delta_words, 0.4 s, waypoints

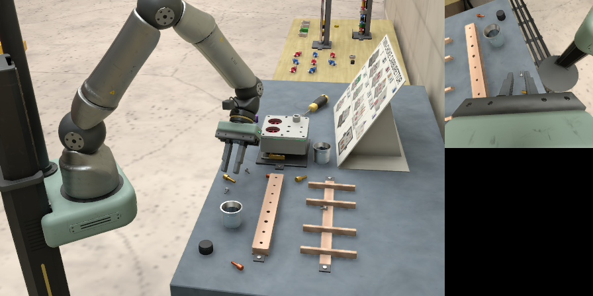R -5 685 1184, -26 73 -64, -90 6 43, 23. Base. Camera 746, -2 47 88, 100 4 0

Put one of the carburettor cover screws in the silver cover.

R left 10 down 18 near 14 tipnear 1 ccw 3 tipleft 4 B500500500
